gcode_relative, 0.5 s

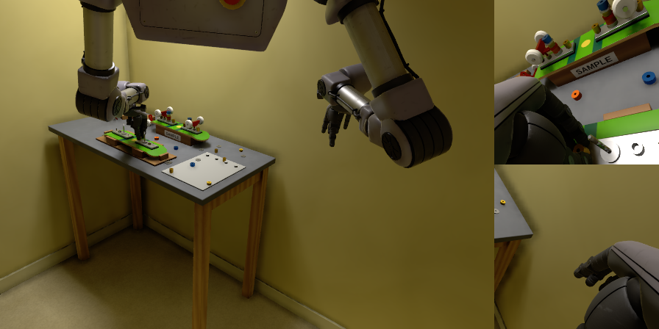R 306 -329 1006, 0 0 -100, 100 0 0, 96, tips 15 -12 123, 26 105 124, 5 106 125, -16 106 122, -40 102 103. L 524 363 847, 0 1 -100, -100 9 0, 5, tips 15 -37 124, 21 -57 126, 5 -57 125, -11 -40 64, -27 -37 58. Base. Camera -693 -130 1348, 90 4 -43, 9 -99 8

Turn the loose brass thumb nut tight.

T2 G91 G1 X-0.7 Y1.9 Z-0.9 A0.0 B0.0 C-54.3 S0.0
T2 M100 (thumb) 0.3 -2.8 -1.4
T2 M100 (index) 0.0 1.3 -0.9
T2 M100 (middle) 0.0 1.2 -0.8
T2 M100 (ring) -0.1 -0.1 -3.7
T2 M100 (little) -0.1 0.0 -2.5
